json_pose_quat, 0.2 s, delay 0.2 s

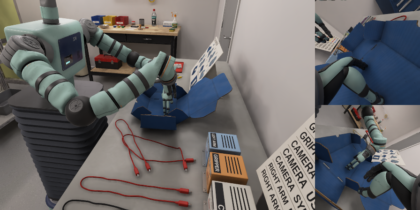R 556 -115 153, 21 2 -98, 6 100 3, 26, tips 13 20 105, 17 58 105, 3 59 105. L 520 25 13, 0 -3 -100, -15 99 -3, 81, tips 13 9 103, 18 -87 105, 3 -88 105. Base. Camera 584 -822 532, -11 86 -50, 99 13 1
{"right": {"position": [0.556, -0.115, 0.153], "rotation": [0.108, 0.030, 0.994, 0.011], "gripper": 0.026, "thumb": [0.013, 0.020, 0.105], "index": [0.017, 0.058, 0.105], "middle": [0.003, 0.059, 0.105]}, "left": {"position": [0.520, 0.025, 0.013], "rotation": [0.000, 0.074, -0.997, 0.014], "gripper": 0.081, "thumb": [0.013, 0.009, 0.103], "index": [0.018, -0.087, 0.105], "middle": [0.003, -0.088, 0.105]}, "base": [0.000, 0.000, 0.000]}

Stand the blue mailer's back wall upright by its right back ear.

{"right": {"position": [0.589, -0.087, 0.152], "rotation": [0.140, 0.036, 0.989, 0.028], "middle": [0.004, 0.058, 0.105]}, "left": {"position": [0.520, 0.026, 0.002], "rotation": [0.005, 0.075, -0.997, 0.003], "gripper": 0.069, "thumb": [0.014, 0.004, 0.103], "middle": [0.002, -0.086, 0.108]}}
